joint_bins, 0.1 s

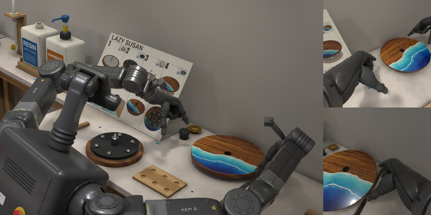R joints 113 37 -65 50 102 -71 4, 762 -243 48, -14 48 -86, 96 27 -1, 72, tips 15 -12 123, 16 105 124, 6 44 74, -9 41 66, -21 39 60. L joints 131 37 -87 103 75 -65 81, 634 42 94, 4 -42 -91, -100 -1 -4, 69, tips 15 12 123, 15 -101 125, 7 -44 74, -10 -40 66, -21 -39 60. Torso joints 49. Camera -443 -940 890, 64 63 -45, 72 -69 7

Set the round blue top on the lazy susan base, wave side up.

128 128 128 128 128 128 128 190 128 128 128 128 128 128 128 128 128 128 128 128 128 128 128 128 121 126 126 119 121 148 185 128 128 128 128 128 128 128 128 128 128 128 128 128 128 128 128
